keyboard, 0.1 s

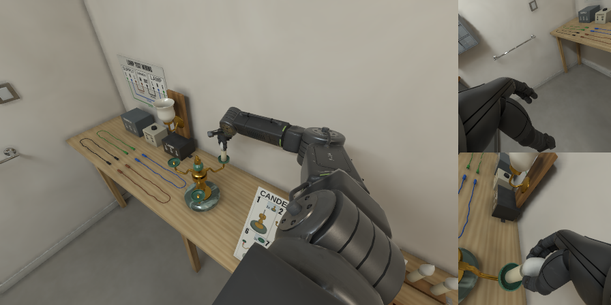R -25 535 650, 1 100 -4, -27 4 96, 22, tips 11 20 104, 21 53 105, 5 55 105, -8 34 53, -18 33 48. L -461 497 -111, 16 96 22, 80 0 -60, 65, tips 13 -1 104, 20 -78 106, 5 -78 105, -8 -34 55, -18 -33 50. Base. Head -53 41. Camera 1595, 0 66 75, 100 0 0

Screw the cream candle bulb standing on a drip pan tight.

R> e6 x15 ring 0 0 -1 little 0 0 -1 L> x1
